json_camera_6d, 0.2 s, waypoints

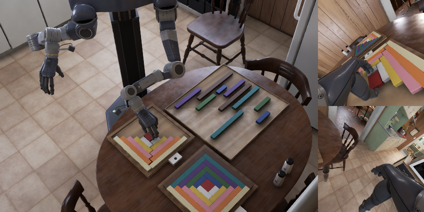R -499 -109 1657, 5 64 76, -28 74 -61, 96, tips 15 -12 123, 21 106 124, 4 106 125, -13 107 122, -28 104 102. L -47 141 1718, 19 74 64, -66 -39 64, 52, tips 15 -14 124, 24 -80 125, 7 -80 125, -10 -41 63, -22 -40 57. Base. Camera 1434, -5 -64 -76
{"right": {"position": [-0.499, -0.109, 1.657], "rotation": [0.958, 0.187, -0.219, -0.283, 0.743, -0.607], "gripper": 0.096, "thumb": [0.015, -0.012, 0.123], "index": [0.021, 0.106, 0.124], "middle": [0.004, 0.106, 0.125], "ring": [-0.013, 0.107, 0.122], "little": [-0.028, 0.104, 0.102]}, "left": {"position": [-0.047, 0.141, 1.718], "rotation": [-0.728, 0.544, -0.416, -0.659, -0.389, 0.644], "gripper": 0.052, "thumb": [0.015, -0.014, 0.124], "index": [0.024, -0.080, 0.125], "middle": [0.007, -0.080, 0.125], "ring": [-0.010, -0.041, 0.063], "little": [-0.022, -0.040, 0.057]}, "base": [0.000, 0.000, 0.000]}

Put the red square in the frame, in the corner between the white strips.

{"right": {"position": [-0.499, -0.109, 1.657], "rotation": [0.958, 0.187, -0.219, -0.283, 0.743, -0.607], "gripper": 0.096, "thumb": [0.015, -0.012, 0.123], "index": [0.021, 0.106, 0.124], "middle": [0.004, 0.106, 0.125], "ring": [-0.013, 0.107, 0.122], "little": [-0.028, 0.104, 0.102]}, "left": {"position": [-0.045, 0.142, 1.716], "rotation": [-0.728, 0.545, -0.416, -0.659, -0.389, 0.644], "gripper": 0.051, "thumb": [0.014, -0.014, 0.124], "index": [0.024, -0.080, 0.125], "middle": [0.007, -0.081, 0.125], "ring": [-0.010, -0.041, 0.065], "little": [-0.021, -0.040, 0.058]}, "base": [0.000, 0.000, 0.000]}
